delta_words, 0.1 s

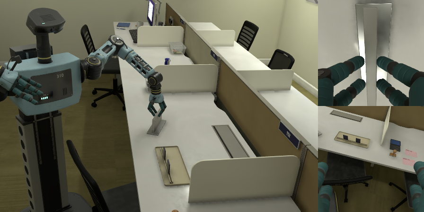R -430 532 1189, 80 57 19, 34 -16 -93, 112, tips 19 -66 131, 19 66 131, -19 66 131, -19 -66 131. L 26 942 1878, 9 100 4, -95 7 30, 15, tips 19 15 129, 19 -16 130, -19 -16 131, -19 16 131. Base. Camera 1790, 2 43 90, 100 -4 0

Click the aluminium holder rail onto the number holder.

R right 0 tipaway 0 L left 4 up 27 near 8 tipright 1 open 32t500519501i500486500m500484500r500520499 B500500500
